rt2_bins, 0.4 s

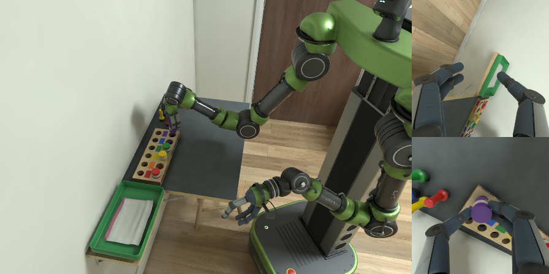R 559 -490 92, 0 0 -100, -20 98 0, 27, tips 0 -22 145, 12 21 147, -12 22 147. L 500 110 162, 71 0 -71, 71 0 71, 60, tips 0 39 145, 12 -38 146, -12 -38 147. Base. Camera 764 595 1045, -24 -69 -69, -95 33 0

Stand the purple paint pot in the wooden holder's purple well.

0 130 129 119 128 128 129 230 128 128 128 128 128 128 128 128 128 128 128 128 128 128 128 134 128 128 128 128 128 128 128 128 128 128 128 128
